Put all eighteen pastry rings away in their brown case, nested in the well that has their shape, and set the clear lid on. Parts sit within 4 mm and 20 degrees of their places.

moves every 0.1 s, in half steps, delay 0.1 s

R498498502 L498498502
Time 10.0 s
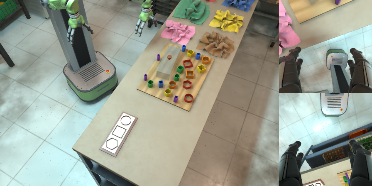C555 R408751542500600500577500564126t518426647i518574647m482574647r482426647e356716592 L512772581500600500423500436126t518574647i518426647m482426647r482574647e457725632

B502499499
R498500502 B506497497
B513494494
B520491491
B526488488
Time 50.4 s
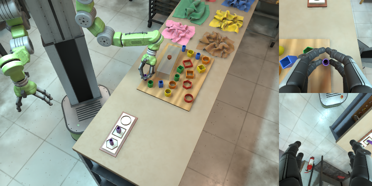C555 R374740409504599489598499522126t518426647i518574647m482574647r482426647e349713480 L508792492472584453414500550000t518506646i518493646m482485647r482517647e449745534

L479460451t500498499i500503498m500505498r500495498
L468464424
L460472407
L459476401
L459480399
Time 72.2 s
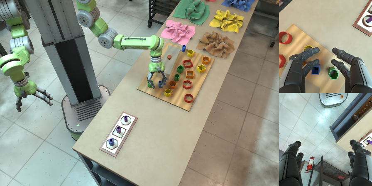C555 R374740409504599489598499522126t518426647i518574647m482574647r482426647e349713480 L530785472505589454401499487033t518525646i518476646m482475646r482525646e456743528

L524514535504498498500
L510512519
L501506506
L498502502
hold
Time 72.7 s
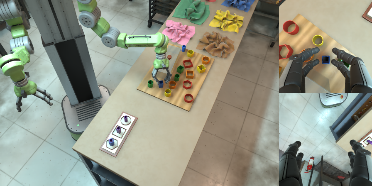C555 R374740409504599489598499522126t518426647i518574647m482574647r482426647e349713480 L535788479506590456401500486033t518525646i518476646m482475646r482525646e458743529

hold
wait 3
L496498500
hold
hold
hold
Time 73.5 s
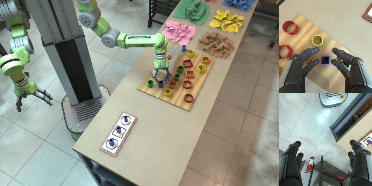C555 R374740409504599489598499522126t518426647i518574647m482574647r482426647e349713480 L534788479506590457401500486033t518525646i518476646m482475646r482525646e458743529

L496514500500502500500
L496530498t500498500i500502500m500502500r500498500
L496528498500502500500t500493500i500508500m500508500r500492500
L498512500t500489500i500511500m500511500r500489500
Lt500489500i500511500m500511500r500488500
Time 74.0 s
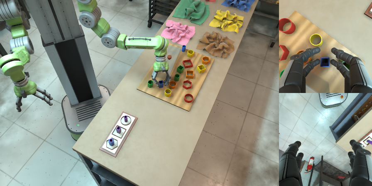C555 R374740409504599489598499522126t518426647i518574647m482574647r482426647e349713480 L534793478505590457401500488020t518518646i518482646m482480647r482520647e458743529

Lt500500499i500501499m500502499r500498499
Lt500501498i500503497m500507496r500493496
Lt500498497i500506495m500512494r500488494
Lt500496498i500507497
hold
